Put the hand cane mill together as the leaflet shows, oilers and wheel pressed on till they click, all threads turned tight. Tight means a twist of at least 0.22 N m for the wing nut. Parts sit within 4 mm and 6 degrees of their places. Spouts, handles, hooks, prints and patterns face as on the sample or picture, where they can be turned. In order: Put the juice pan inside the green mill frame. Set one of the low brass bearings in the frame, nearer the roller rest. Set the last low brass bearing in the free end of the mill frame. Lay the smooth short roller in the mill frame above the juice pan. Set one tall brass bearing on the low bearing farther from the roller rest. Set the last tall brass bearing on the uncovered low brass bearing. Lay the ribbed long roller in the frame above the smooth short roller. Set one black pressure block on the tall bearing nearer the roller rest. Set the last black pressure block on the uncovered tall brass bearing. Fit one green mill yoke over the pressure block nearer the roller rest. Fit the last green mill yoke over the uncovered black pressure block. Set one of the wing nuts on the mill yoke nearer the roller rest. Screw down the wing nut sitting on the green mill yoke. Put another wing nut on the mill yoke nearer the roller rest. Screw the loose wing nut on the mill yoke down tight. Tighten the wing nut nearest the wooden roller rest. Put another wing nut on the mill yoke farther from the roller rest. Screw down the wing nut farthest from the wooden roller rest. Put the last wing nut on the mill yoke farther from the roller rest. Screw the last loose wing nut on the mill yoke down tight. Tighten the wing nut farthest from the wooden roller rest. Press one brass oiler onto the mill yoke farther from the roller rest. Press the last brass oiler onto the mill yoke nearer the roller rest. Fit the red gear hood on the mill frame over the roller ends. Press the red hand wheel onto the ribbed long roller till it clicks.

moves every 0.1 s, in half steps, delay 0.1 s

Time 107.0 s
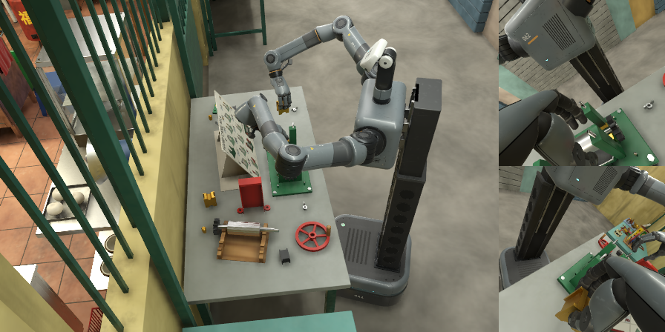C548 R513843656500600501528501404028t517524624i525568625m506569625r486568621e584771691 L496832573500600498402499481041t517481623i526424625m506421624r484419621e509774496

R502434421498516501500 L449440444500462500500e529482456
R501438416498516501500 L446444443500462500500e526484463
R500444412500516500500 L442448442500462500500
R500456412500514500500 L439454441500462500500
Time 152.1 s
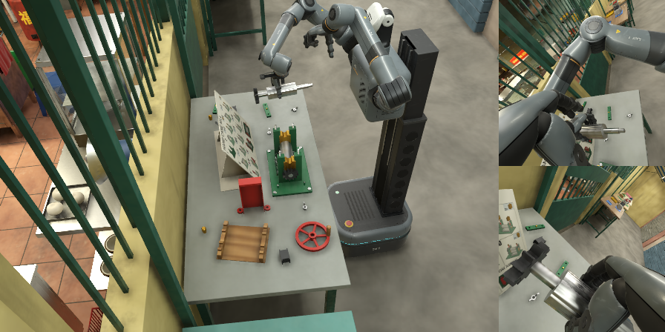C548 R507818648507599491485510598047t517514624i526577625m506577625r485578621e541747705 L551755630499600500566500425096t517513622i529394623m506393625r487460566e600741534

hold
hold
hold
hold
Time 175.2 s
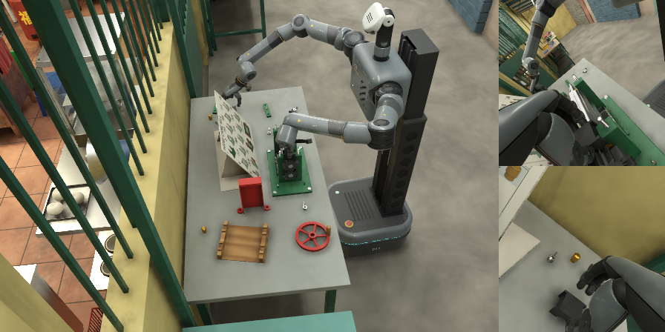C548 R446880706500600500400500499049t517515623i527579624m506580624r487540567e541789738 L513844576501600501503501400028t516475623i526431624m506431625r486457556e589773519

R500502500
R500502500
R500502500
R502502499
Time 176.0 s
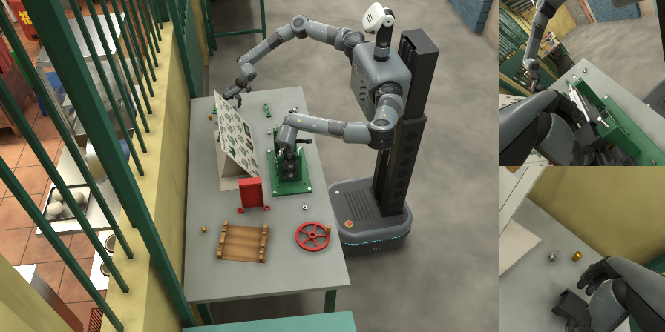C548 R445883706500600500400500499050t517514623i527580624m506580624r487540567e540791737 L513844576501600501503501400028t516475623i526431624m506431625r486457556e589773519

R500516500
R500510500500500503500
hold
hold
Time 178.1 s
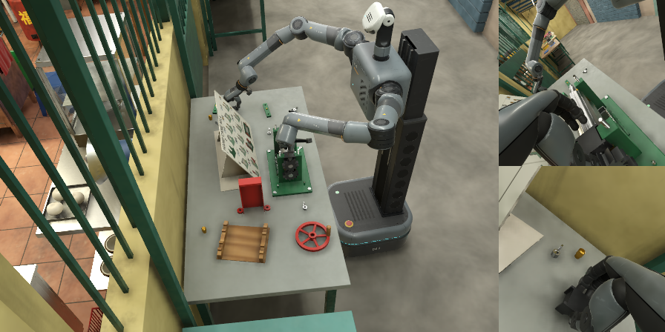C548 R446885706500600500400500499028t516525623i526570625m506569624r487540562e540790736 L513842576501600501503501400049t517488624i526422625m506422625r487460566e589772519

R525432477500514500500 L520448481500488500500t499498500
R538420464500524500500r500501497 L536450465500482500500
R544414453500530500500 L549456452500476500500t500499500
R548418445500534500500 L557468443500472500500
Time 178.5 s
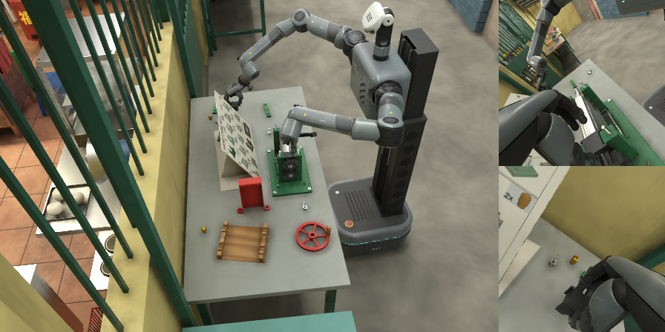C548 R451873701499600499401500510028t517525623i526570625m506569624r487541559e542780738 L516833572501600500511500401046t517485624i526422625m506422625r487460567e597770517

R553424439500538500500r500501499 L549480447500476500500
R554430433500538500500 L535490461502482499500
R553436429502538499500 L518496478502490499500
R556442426500538497500e486462457 L506498492
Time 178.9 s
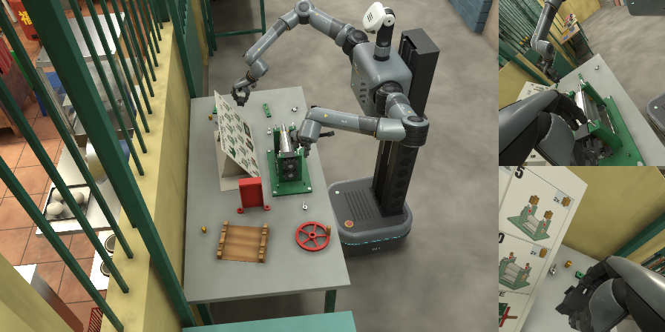C548 R463855687499600499408499539028t516525623i526570625m506569624r487542557e543768734 L527828560500600501529501404046t517484624i526422625m506422625r487460567e617770516

R558444422499538498500e484462449 L500500497499500498500
R558446422500538500500
R561448419502538499500
R561452417500538497500
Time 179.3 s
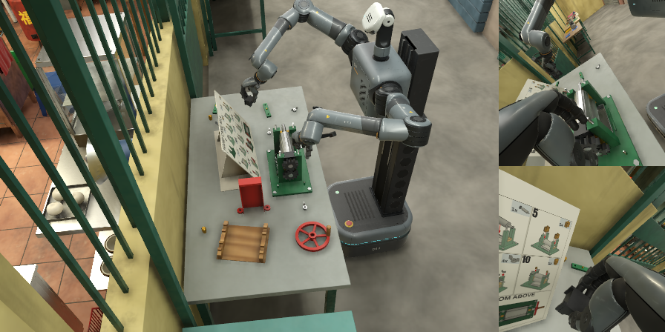C548 R475844671498600500423499564028t516525623i526569625m506569624r487542557e539761723 L527828560501600501530500404046t517484624i526422625m506422625r487460567e617770516

R560456415499538498500
R560458415499536498500
R560462415499536498500
R561464414499538498500
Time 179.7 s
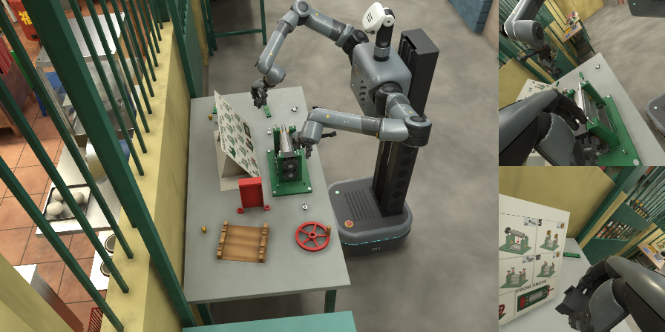C548 R488834653499600500444500583028t516525623i526569625m506569624r487542557e535758707 L527828560501600501529500404046t517484624i526422625m506422625r487460567e617770516

R560468412500538497500e492490411
R560472412500536497500e504478401
R558480413500536500500e517472398
R557492415500536500500e521480400
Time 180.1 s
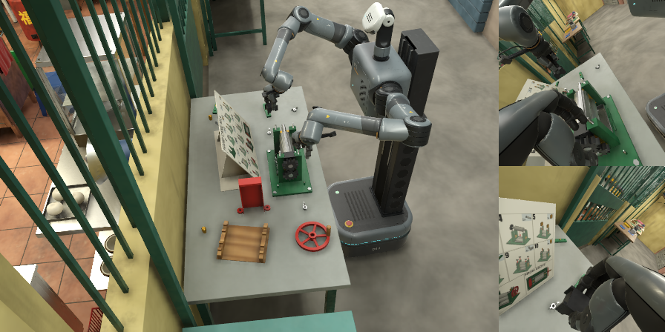C548 R501828634500600500469500595028t516525623i526569625m506569624r487542557e536754686 L527828560501600501529500404046t517484624i526422625m506422625r487460567e617770516

R547504425499532498500e517496414
R536516442497526500500e508512437
R524520463497518500500 L500500503
R510518481499510498500
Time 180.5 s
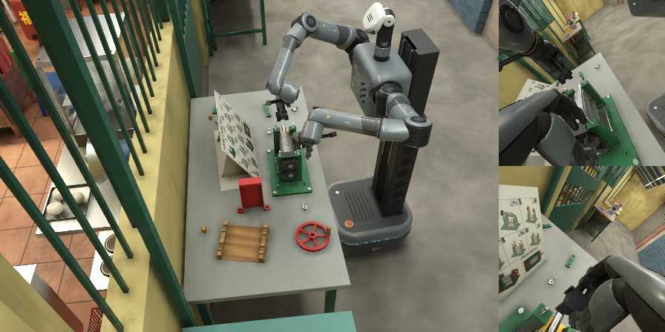C548 R510829620499600500490500599028t516525623i526569625m506569624r487542557e538754673 L528828559501600501529500404046t517484624i526422625m506422625r487460567e617770516

R502512493
hold
R501498502
hold
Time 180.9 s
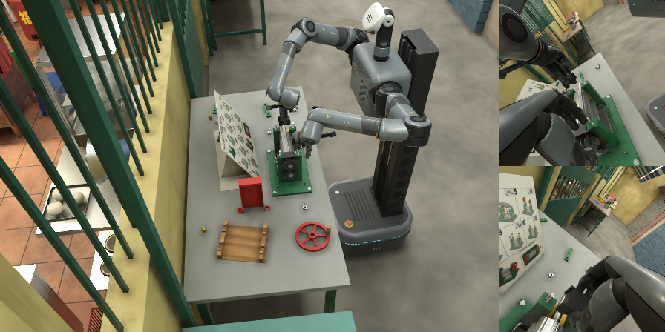C548 R511833617500600500494500600028t517525623i526569625m506569624r487542557e538757670 L527828560501600501529500404046t517484624i526422625m506422625r487460567e617770516

hold
R500506500
R500516500501500502500
R500526503
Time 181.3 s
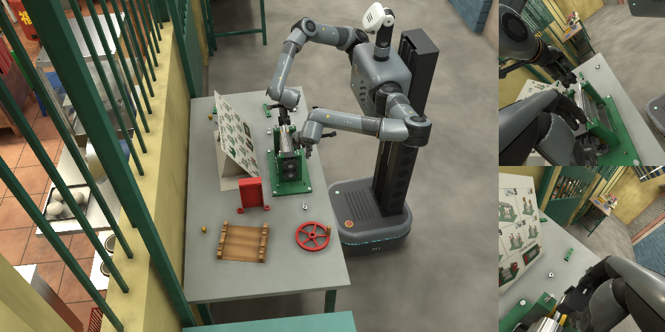C548 R511834617500600500494500600028t516525623i526569625m506569624r487542557e537758670 L527828560501600501529500404046t517484624i526422625m506422625r487460567e617770516

R500532503
R500530503
R501522502
R501514502
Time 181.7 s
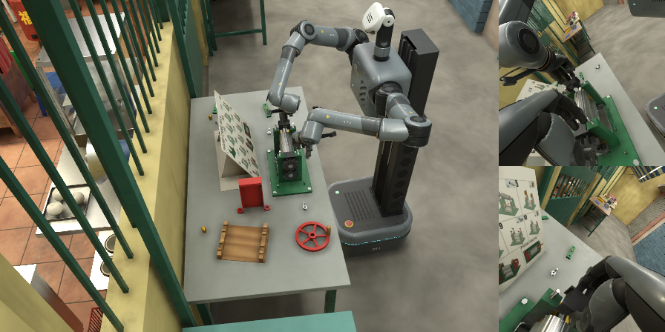C548 R511840618499600500494500600028t517525623i526569625m506569624r487542557e536760669 L527828560501600501529500404046t517484624i526422625m506422625r487460567e617770516

R500506500
R500500500501500502500
hold
hold
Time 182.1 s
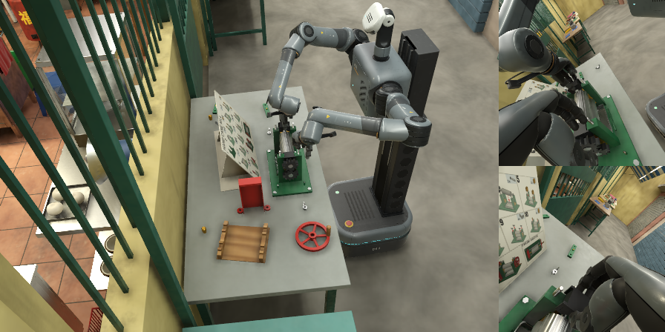C548 R511842618499600501494499600028t516525623i526569625m506569624r487542557e536761669 L527828560501600501529500404046t517484624i526422625m506422625r487460567e617770516

R501504502
R501510502
R500514500
R500514500t503524493i499488497m500488496r500501500
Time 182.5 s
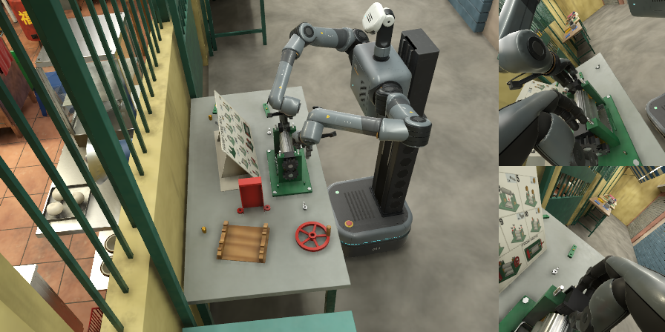C548 R511844618499600501494499600028t516525623i526569625m506569624r487542557e536762668 L527828560501600501529500404046t517484624i526422625m506422625r487460567e617770516

R500510500t501508498i500496499m500496499r500501500
Rt500499500i500501500m500501500r500499500
Ri500501500m500501500r500499500
Rt500498500i500501500m500501500
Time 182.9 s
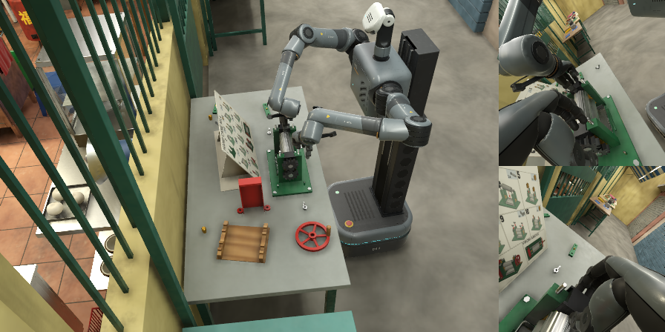C548 R511845618498600501494499600031t517524623i526571625m506571625r487542557e535763668 L528828560501600501529500404046t517484624i526422625m506422625r487460567e617770516

R502502499t500497500i500502500m500502500
Rt500492500i501505500m500505500r500500502
Rt500489500i501506500m500506500r500499505
Rt500489500r500499505
